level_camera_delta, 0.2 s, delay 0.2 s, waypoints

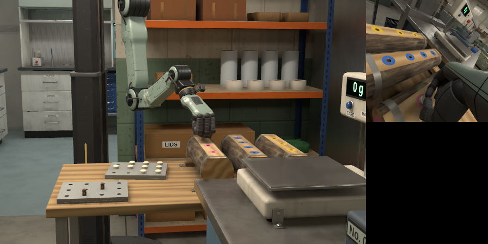R 76 383 1715, 1 100 -1, 55 -1 -83, 0, tips 22 46 127, 25 66 128, 8 52 90, -13 49 80. Base. Camera 1302, 0 18 98, 100 -1 0

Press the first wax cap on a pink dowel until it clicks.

R500517501501499501500t501502501i499500501m500500495r500500496 B499500500
